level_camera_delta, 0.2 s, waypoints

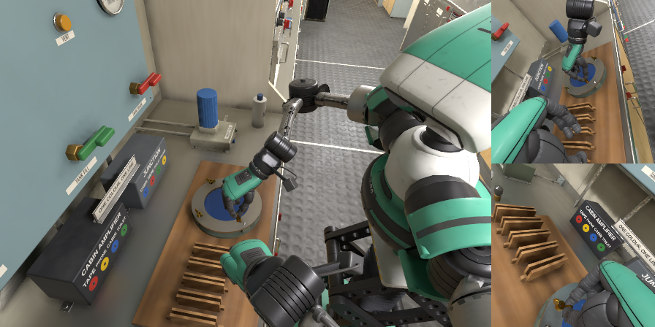R -2 629 486, -5 100 -4, -94 -6 -34, 0, tips 15 38 124, 17 51 125, 7 45 63, -10 43 56, -22 42 50. L 35 502 237, 0 100 0, 34 0 -94, 25, tips 15 -27 124, 23 -67 126, 6 -68 125, -10 -40 66, -22 -39 59. Base. Camera 722, 3 68 74, 100 -4 0

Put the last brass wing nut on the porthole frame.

R516516511500498499500t502509498i501491497m500499500r500499500l500500500 L500500500500500500499t500500500i500500500m500500500r500499499l500500500
